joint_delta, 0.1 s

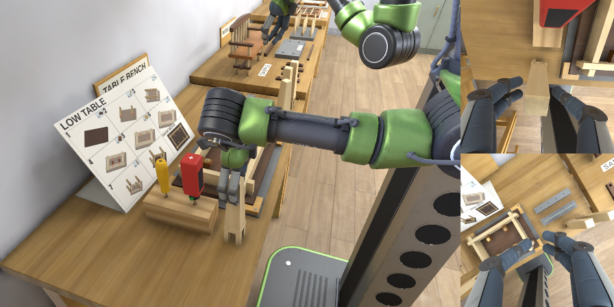R joints 43 -16 137 49 -110 88, 356 -349 1120, 29 -11 -95, -43 -90 -3, 16, tips 0 -17 146, 12 17 147, -12 16 147. L joints 3 -24 114 38 -93 87, 301 167 938, -1 3 -100, -4 -100 -3, 46, tips 0 32 146, 12 -31 147, -12 -30 147. Torso joints 816. Base. Camera 158 624 1413, 26 -75 -61, -95 -33 0

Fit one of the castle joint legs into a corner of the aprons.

R500500500500500500499t500500500i500500500m500500500 L500500500500500500493t500495500i500505500m500505500 B500500500
